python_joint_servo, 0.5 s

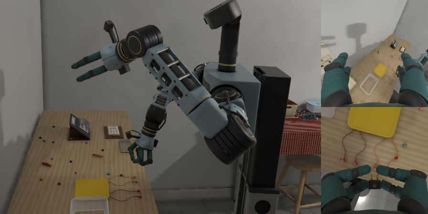R joints 54 49 -87 133 -141 78 -30, 358 -88 81, 31 15 -94, 44 -90 0, 8, tips 19 -14 106, 19 11 104, -19 18 108, -19 -18 108. L joints 73 86 -31 112 -57 67 -94, 455 269 544, 61 -66 -44, -68 -72 14, 112, tips 19 66 131, 19 -66 131, -19 -66 131, -19 66 131. Torso joints 741. Base. Camera 277 1369 765, 0 -96 -29, -100 -1 6
right.servo_j([0.938, 0.850, -1.515, 2.325, -2.468, 1.367, -0.517])
right.gripper.move(0.008)
right.move_thumb(0.019, -0.014, 0.106)
right.move_index(0.019, 0.011, 0.104)
right.move_middle(-0.019, 0.018, 0.108)
right.move_ring(-0.019, -0.018, 0.108)
left.servo_j([1.277, 1.501, -0.537, 1.952, -0.995, 1.171, -1.649])
left.gripper.move(0.112)
left.move_thumb(0.019, 0.066, 0.131)
left.move_index(0.019, -0.066, 0.131)
left.move_middle(-0.019, -0.066, 0.131)
left.move_ring(-0.019, 0.066, 0.131)
torso.move(0.741)
base.move(0.000, 0.000, 0.000)

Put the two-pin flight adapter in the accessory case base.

right.servo_j([0.937, 0.850, -1.515, 2.326, -2.469, 1.367, -0.516])
right.move_thumb(0.019, -0.013, 0.105)
right.move_index(0.019, 0.010, 0.104)
right.move_middle(-0.019, 0.010, 0.103)
right.move_ring(-0.019, -0.010, 0.103)
left.servo_j([1.277, 1.502, -0.536, 1.953, -0.994, 1.171, -1.649])
base.move(0.073, -0.130, -0.075)
